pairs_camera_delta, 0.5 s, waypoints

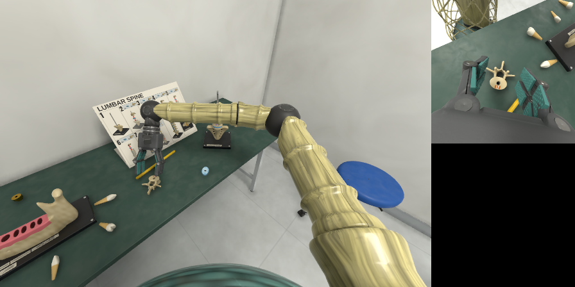R -262 106 643, -7 100 6, -99 -8 9, 66. Base. Head -6 40. Camera 582, 0 -76 -65

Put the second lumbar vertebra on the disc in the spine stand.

position x=+0 y=+40 z=+32 | base forward=+0 left=+0 turn_left=+0.0
